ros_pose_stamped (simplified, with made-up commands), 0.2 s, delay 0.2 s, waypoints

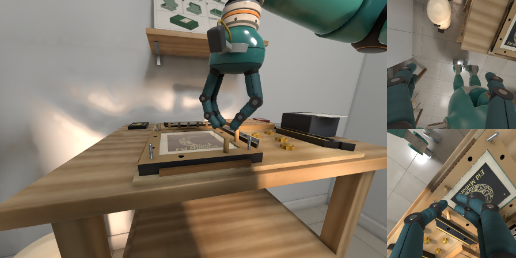R 384 -186 885, 7 3 -100, 82 57 7, 14, tips 0 -16 146, 12 17 147, -12 13 146. L 359 192 1070, 0 0 -100, 0 -100 0, 126, tips 0 75 145, 12 -74 147, -12 -74 147. Base. Camera 177 -34 926, 91 -36 -22, -37 -93 0
right_pose: {position: {x: 0.3839, y: -0.1864, z: 0.8851}, orientation: {x: 0.461, y: 0.887, z: 0.030, w: 0.023}}
right_gripper: {position: 0.0140}
right_thumb: {thumb_x: 0.0000, thumb_y: -0.0159, thumb_z: 0.1456}
right_index: {index_x: 0.0115, index_y: 0.0174, index_z: 0.1468}
right_middle: {middle_x: -0.0115, middle_y: 0.0130, middle_z: 0.1459}
left_pose: {position: {x: 0.3589, y: 0.1922, z: 1.0697}, orientation: {x: 1.000, y: 0.000, z: 0.000, w: 0.000}}
left_gripper: {position: 0.1261}
left_thumb: {thumb_x: 0.0000, thumb_y: 0.0751, thumb_z: 0.1454}
left_index: {index_x: 0.0115, index_y: -0.0740, index_z: 0.1466}
left_middle: {middle_x: -0.0115, middle_y: -0.0740, middle_z: 0.1466}
base: {forward: 0.0000, left: 0.0000, turn_left: 0.000}

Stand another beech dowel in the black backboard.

right_pose: {position: {x: 0.4932, y: -0.2248, z: 0.8890}, orientation: {x: 0.461, y: 0.887, z: 0.030, w: 0.023}}
right_gripper: {position: 0.0153}
right_thumb: {thumb_x: 0.0000, thumb_y: -0.0168, thumb_z: 0.1455}
right_index: {index_x: 0.0115, index_y: 0.0162, index_z: 0.1464}
right_middle: {middle_x: -0.0115, middle_y: 0.0155, middle_z: 0.1464}
left_pose: {position: {x: 0.3593, y: 0.1914, z: 1.0691}, orientation: {x: 1.000, y: 0.000, z: 0.000, w: 0.000}}
base: {forward: -0.0007, left: 0.0001, turn_left: 0.000}
